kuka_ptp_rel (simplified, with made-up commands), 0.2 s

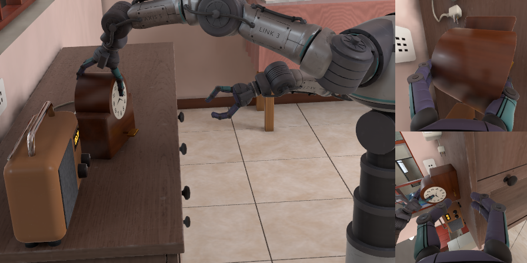R joints 45 10 114 98 13 43 42, 390 119 56, 62 70 -35, -33 -17 -93, 26, tips 0 -19 96, 8 18 97, -8 19 97. L joints 116 14 -20 37 25 -51 2, 528 343 148, 50 4 -86, -73 -51 -45, 83, tips 0 56 91, 8 -40 97, -8 -40 97. Torso joints 254. Camera -497 1123 539, 63 -68 -38, -74 -67 -4

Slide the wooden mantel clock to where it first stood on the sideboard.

R: GRIP(27.1)
L: PTP_REL {A1 1.67, A2 0.94, A3 0.52, A4 2.96, A5 -0.10, A6 1.33, A7 -2.95}
L: GRIP(69.8)
L: SET_index({index_x 0.0, index_y 1.0, index_z -0.3})
L: SET_middle({middle_x 0.0, middle_y 1.0, middle_z -0.3})
